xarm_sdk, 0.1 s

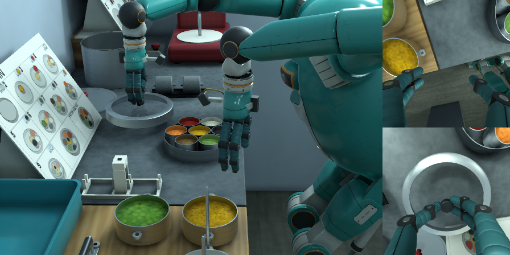R 586 35 902, 0 1 -100, 13 99 0, 15, tips 0 -17 145, 12 15 147, -12 16 146. L 313 412 933, 0 0 -100, -31 -95 0, 88, tips 0 53 146, 12 -52 147, -12 -52 147. Base. Camera 327 1370 1463, 8 -89 -44, -100 -7 -3
right.set_servo_cartesian([586.4, 34.7, 901.5, 179.7, -0.1, 172.4])
right.set_gripper_position(101)
right.move_thumb(0.0, -16.9, 145.3)
right.move_index(11.5, 14.7, 147.0)
right.move_middle(-11.5, 15.6, 146.3)
left.set_servo_cartesian([312.8, 412.1, 932.9, -179.9, 0.1, -17.9])
left.set_gripper_position(590)
left.move_thumb(0.0, 53.0, 145.5)
left.move_index(11.5, -51.8, 146.8)
left.move_middle(-11.5, -51.5, 146.7)
base.move(0.0, 0.0, 0.0)

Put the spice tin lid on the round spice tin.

right.set_servo_cartesian([569.3, 48.2, 936.8, 179.8, 0.0, 172.4])
right.set_gripper_position(2)
right.move_thumb(0.0, 2.5, 137.2)
right.move_index(11.5, -1.1, 140.7)
right.move_middle(-11.5, 2.4, 141.4)
left.set_servo_cartesian([312.8, 412.3, 932.7, -179.9, 0.1, -17.9])
left.set_gripper_position(591)
left.move_thumb(0.0, 53.2, 145.5)
left.move_index(11.5, -52.2, 146.8)
left.move_middle(-11.5, -51.9, 146.7)
base.move(-0.2, -0.2, 0.0)
